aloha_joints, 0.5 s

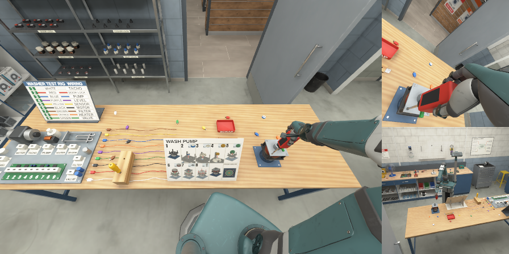R joints -2 12 128 1 -12, 538 25 326, 4 -13 -99, 98 20 1, 39, tips 11 20 126, 24 70 125, 3 77 126. Torso joints 825. Base. Head 35 56. Camera -4 214 915, 46 32 -83, 57 -82 0
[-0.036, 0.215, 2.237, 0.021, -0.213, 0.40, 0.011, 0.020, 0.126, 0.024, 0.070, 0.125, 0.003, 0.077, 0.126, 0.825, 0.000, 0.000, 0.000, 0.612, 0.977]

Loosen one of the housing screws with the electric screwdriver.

[-0.037, 0.233, 2.241, 0.004, -0.212, 0.25, 0.015, 0.059, 0.116, 0.022, 0.051, 0.119, 0.005, 0.058, 0.120, 0.825, 0.000, 0.000, 0.000, 0.611, 0.976]
